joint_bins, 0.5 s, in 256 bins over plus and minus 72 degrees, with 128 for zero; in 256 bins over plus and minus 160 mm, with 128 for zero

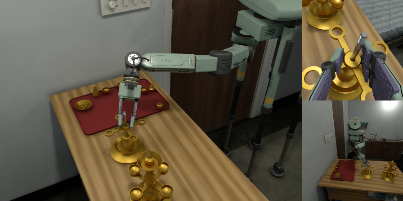R joints -45 107 95 63 123 85 -94, 932 322 154, 35 70 -62, 93 -31 17, 30. Torso joints 534. Base. Camera 1104 1181 915, -24 -76 -60, -95 32 -2

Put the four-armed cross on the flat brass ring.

127 124 130 131 131 126 124 99 128 128 128 128
